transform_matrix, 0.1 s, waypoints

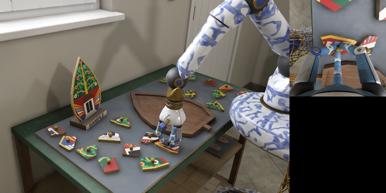R 314 363 39, 0 0 -100, 97 -26 0, 9, tips 0 -13 147, 13 7 147, -9 5 147. Base. Camera -149 1094 653, 56 -69 -45, -75 -65 6
matrix: 0.260 0.966 -0.002 0.314 0.966 -0.260 -0.002 0.363 -0.002 -0.001 -1.000 0.039; gripper: 0.009; thumb: 0.000 -0.013 0.147; index: 0.013 0.007 0.147; middle: -0.009 0.005 0.147
base: 0.000 0.000 0.000

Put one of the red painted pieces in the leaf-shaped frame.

matrix: 0.261 0.965 -0.001 0.315 0.965 -0.261 -0.004 0.363 -0.004 0.000 -1.000 0.058; gripper: 0.000; thumb: 0.000 -0.002 0.142; index: 0.000 0.000 0.140; middle: 0.000 0.000 0.141
base: 0.001 -0.001 0.001
